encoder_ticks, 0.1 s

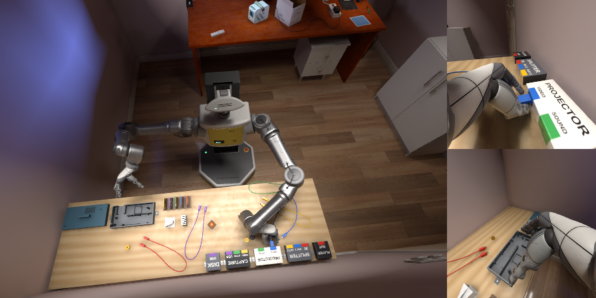R joints -10 86 50 118 -117 99 -82, 465 -540 243, 55 15 -82, 25 -97 0, 104, tips 9 -10 133, 25 112 135, 6 113 135, -11 113 131. L joints 90 40 -89 76 -129 101 -20, 758 225 30, 57 15 -81, 10 -99 -11, 16, tips 15 -28 135, 17 -73 136, 7 -47 75, -11 -44 68. Torso joints 453. Base. Camera 796 -13 1335, -45 -1 -89, 5 100 -3
1929,3029,2615,3396,720,3171,1119,104,9,-10,133,25,112,135,6,113,135,-11,113,131,3069,2498,1034,2918,575,3195,1824,16,15,-28,135,17,-73,136,7,-47,75,-11,-44,68,453,0,0,2048

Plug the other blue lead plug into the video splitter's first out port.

1929,3029,2615,3396,720,3171,1119,104,9,-10,133,25,112,135,7,113,135,-11,113,131,3069,2498,1034,2917,575,3194,1823,15,15,-28,135,16,-73,136,7,-46,79,-11,-44,70,453,0,0,2048
